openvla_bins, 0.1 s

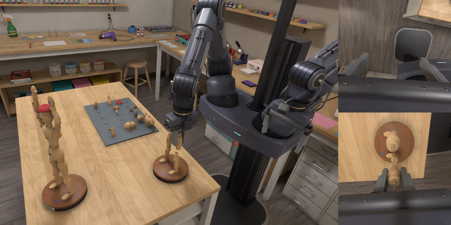R 35 105 847, -7 85 52, 84 -23 49, 26. L 369 86 759, -7 85 52, -60 -45 66, 110. Base. Camera 707, 7 -85 -52

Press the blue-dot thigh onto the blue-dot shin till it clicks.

128 128 128 128 128 128 0 128 128 128 128 128 128 255 128 128 128
